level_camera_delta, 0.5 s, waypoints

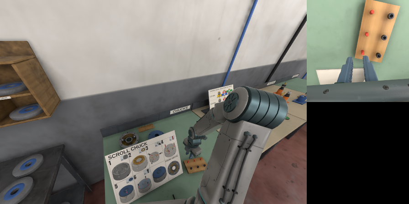R 245 679 401, 0 100 1, 45 1 -89, 20. Base. Camera 772, 0 53 85, 100 0 0

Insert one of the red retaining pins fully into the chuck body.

R502519488499503500500 B500500500
